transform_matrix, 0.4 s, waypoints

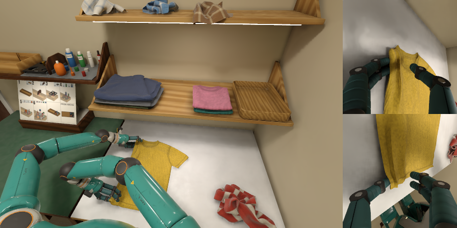R 338 134 812, 0 -64 -77, 0 -77 64, 40, tips 0 -28 145, 12 30 147, -12 29 146. L 690 128 815, 50 -56 -66, -1 -76 65, 42, tips 0 30 145, 12 -30 147, -12 -27 145. Base. Camera -28 -193 1601, 79 11 -60, 14 -99 -1
right matrix: 1.000 0.000 -0.003 0.338 -0.002 -0.766 -0.643 0.134 -0.002 0.643 -0.766 0.812; gripper: 0.040; thumb: 0.000 -0.028 0.145; index: 0.012 0.030 0.147; middle: -0.012 0.029 0.146
left matrix: 0.864 -0.005 0.504 0.690 0.323 -0.762 -0.562 0.128 0.387 0.648 -0.656 0.815; gripper: 0.042; thumb: 0.000 0.030 0.145; index: 0.012 -0.030 0.147; middle: -0.012 -0.027 0.145
base: 0.000 0.000 0.000

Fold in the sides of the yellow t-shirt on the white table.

right matrix: 1.000 0.001 -0.004 0.338 -0.002 -0.768 -0.641 0.137 -0.004 0.641 -0.768 0.818; gripper: 0.055; thumb: 0.000 -0.044 0.147
left matrix: 0.866 -0.001 0.500 0.689 0.321 -0.765 -0.558 0.131 0.384 0.644 -0.662 0.821; gripper: 0.048; thumb: 0.000 0.030 0.146; middle: -0.012 -0.041 0.148
